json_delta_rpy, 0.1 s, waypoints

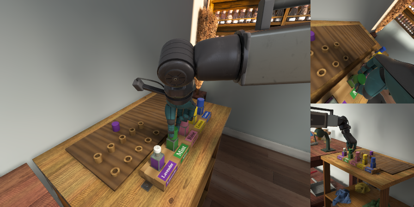R 638 105 96, -2 16 -99, 20 -97 -16, 23, tips 15 26 122, 25 64 123, 6 64 123, -8 28 65, -17 31 57. Camera 498 428 367, 47 -75 -46, -85 -52 -2

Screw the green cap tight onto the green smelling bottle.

{"arm": {"position": {"x": 0.0, "y": 0.2, "z": 0.2}, "rotation": {"roll": -0.7, "pitch": 0.8, "yaw": -29.3}, "grip": 0.09, "thumb": {"thumb_x": 1.7, "thumb_y": 11.7, "thumb_z": -3.0}, "index": {"index_x": -1.4, "index_y": -7.1, "index_z": -1.4}, "middle": {"middle_x": -0.2, "middle_y": -5.7, "middle_z": -1.7}, "ring": {"ring_x": -0.2, "ring_y": -0.2, "ring_z": -0.5}, "little": {"little_x": 0.5, "little_y": -0.1, "little_z": 1.0}}}
